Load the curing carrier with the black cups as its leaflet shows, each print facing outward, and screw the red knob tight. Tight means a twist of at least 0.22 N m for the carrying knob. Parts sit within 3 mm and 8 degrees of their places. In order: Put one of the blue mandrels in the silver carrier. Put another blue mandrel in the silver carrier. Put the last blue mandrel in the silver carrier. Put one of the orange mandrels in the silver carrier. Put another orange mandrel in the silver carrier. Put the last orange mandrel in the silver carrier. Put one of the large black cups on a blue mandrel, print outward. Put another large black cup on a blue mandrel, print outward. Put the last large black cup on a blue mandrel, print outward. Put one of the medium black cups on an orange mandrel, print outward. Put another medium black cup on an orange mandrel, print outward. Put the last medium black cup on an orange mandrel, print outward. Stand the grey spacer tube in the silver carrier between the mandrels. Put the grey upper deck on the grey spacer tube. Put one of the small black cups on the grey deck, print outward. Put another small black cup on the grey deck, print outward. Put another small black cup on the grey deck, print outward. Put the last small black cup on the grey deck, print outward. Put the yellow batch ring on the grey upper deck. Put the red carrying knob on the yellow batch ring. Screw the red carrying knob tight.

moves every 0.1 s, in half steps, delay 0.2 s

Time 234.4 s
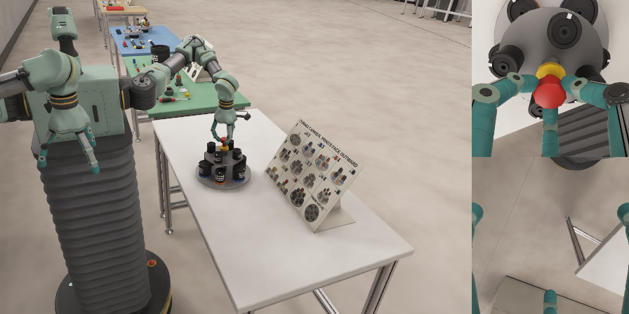C531 R406621439500600500593500537142t500418647i571541647m429541647e343580415 L502670565500600501528501404028t500521646i519488646m480489646e464590620

L496500501500640500500
L496500501500640500500
L497500502500640500500e504468485
L497500502500638500500
L497500502500630500500e503480491
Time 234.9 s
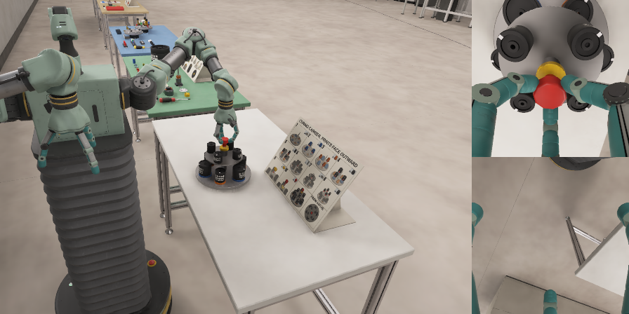C531 R406621439500600500593500537142t500418647i571541647m429541647e343580415 L502670565501600501429501429028t500521646i519488646m480489646e464582617

L497500502500592500500
L498500501500548500500
hold
hold
hold
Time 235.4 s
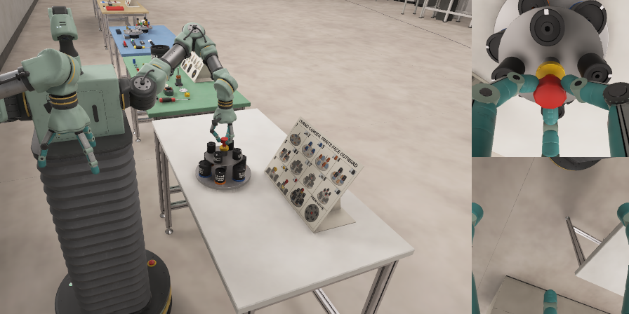C531 R406621439500600500593500537142t500418647i571541647m429541647e343580415 L502670565501600500400501493028t500521646i519488646m480489646e464578615

Lt500485493i481513489m520510489
Lt500495498i493505497m507504497
Lt500501500i501500500m499500500
Lt500502500i502499500m498499500
Lt500503500i502498500m498498500
Lt500504500i503498500m497498500
Lt500506500i505497500m495497500
Lm497498500
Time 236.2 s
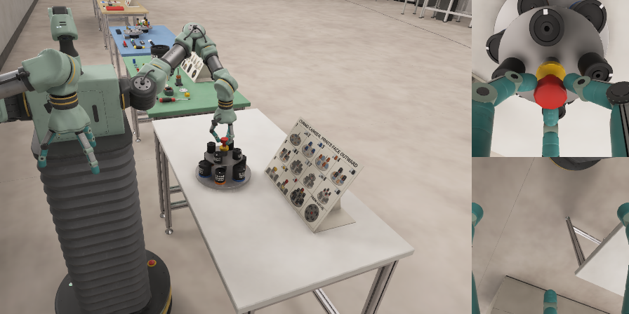C531 R406621439500600500593500537142t500418647i571541647m429541647e343580415 L502671565501600500400501494035t500525646i521487646m477487646e465578615

hold
Lm500499501
L497496502500492500500
L497496502498454501500
L499496503498412501500
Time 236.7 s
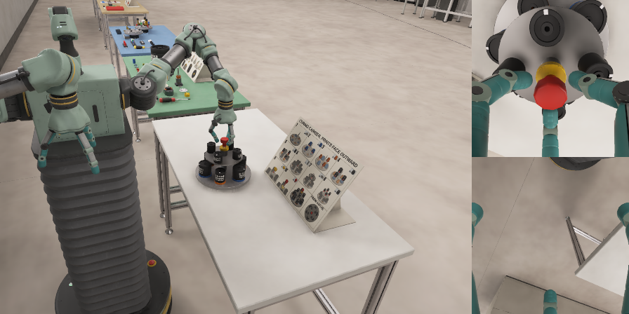C531 R406621439500600500593500537142t500418647i571541647m429541647e342580415 L502671565501600500400501494045t500530646i526485646m474485646e465578615

L499498503498382501500e499530513
L499498503500370500500
L498498501500368500500
L497496502500366500500e501532509
L497496499500368500500
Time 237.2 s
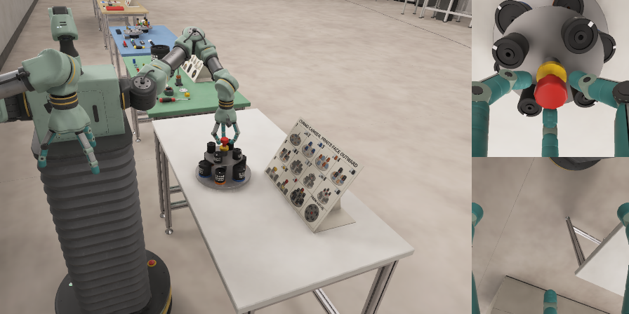C531 R406621439500600500593500537142t500418647i571541647m429541647e342580415 L502671566500600500430500429045t500530646i526485646m474484647e464581617

L496498501500368500500e499538513
L496498501500368500500
L497498502500366500500e501538509
L497496502500366500500
L498498501502366499500e502544510
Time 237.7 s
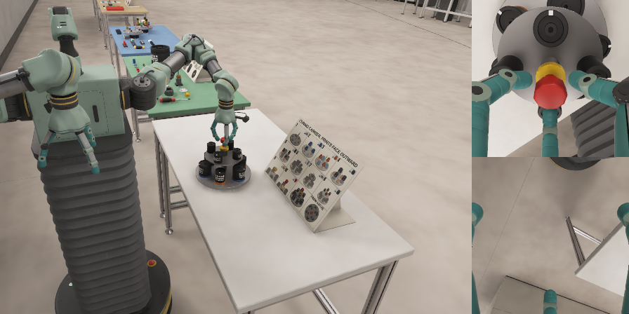C531 R406621439500600500593500537142t500418647i571541647m429541647e342580415 L502671566500600500524500403045t500530646i526485646m474484647e463588620

L498498501502368499500
L497498499500368500500
L498496501500368500500e503540505
L497498502500366500500
L497498502500366500500e504548502
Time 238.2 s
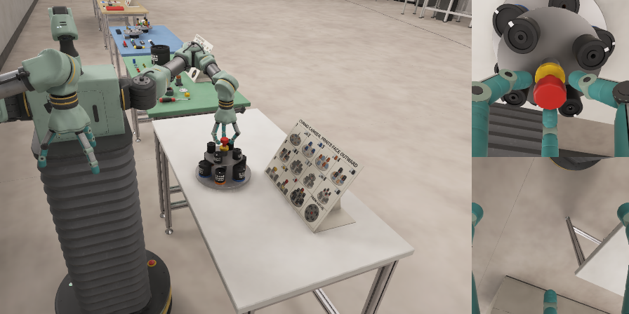C531 R406621439500600500593500537142t500418647i571541647m429541647e342580415 L502671566500600500595500470045t500530646i526485646m474484647e463597622

L496498501500368500500
L497496499500368500500e506550501
L498496501500368500500
L498498501500366500500
L497498502500366500500e503552498
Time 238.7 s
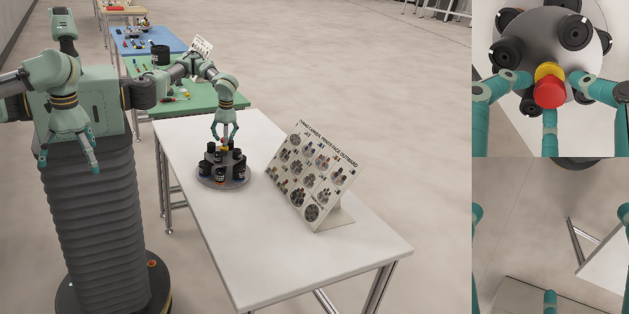C531 R406621439500600500593500537142t500418647i571541647m429541647e342581415 L502671566500600500576500565045t500530646i526485646m474484647e462607624

L496498501500368500500
L497496499500368500500
L498498501500368500500e507550493
L498498501500374500500t500497501i498502501m504503500
L498498501500412500500t500496501i497502501
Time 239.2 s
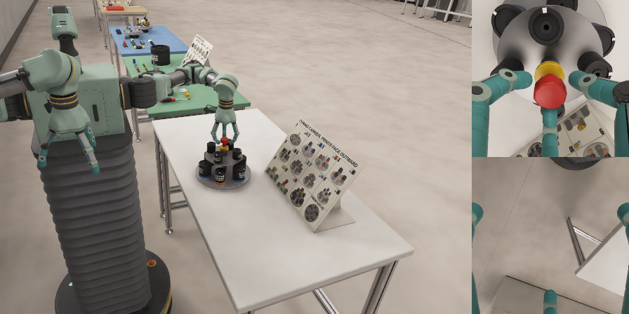C531 R406621439500600500593500537142t500418647i571541647m429541647e342580415 L502671566500600500484500599045t500530646i526485646m474484647e462618624

Lt500496500i497502500m505503499
Lt500494500i495503500m505503500
L496496501500498500500t500494500i495503500m505503500
Lt500495500
L496498501500508500500t500494498i493504497m507504497
